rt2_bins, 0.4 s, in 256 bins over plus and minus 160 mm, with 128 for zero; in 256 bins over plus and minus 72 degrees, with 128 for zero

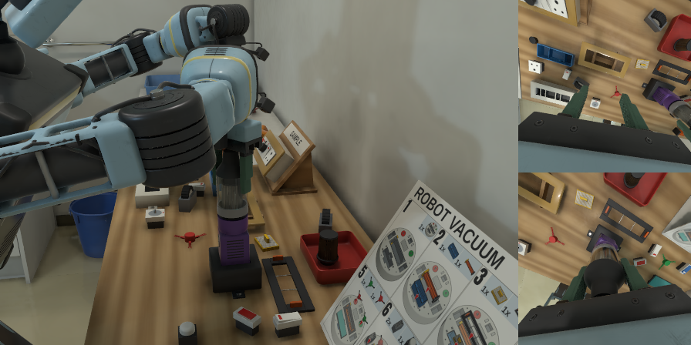R 469 73 990, 1 0 -100, 74 -67 1, 57. L 470 348 1046, 0 -1 -100, 19 -98 1, 58. Base. Camera 464 -790 1351, 6 93 -37, 100 -6 0

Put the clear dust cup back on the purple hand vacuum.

0 128 128 126 128 128 124 145 128 128 128 128 128 128 122 128 128 128
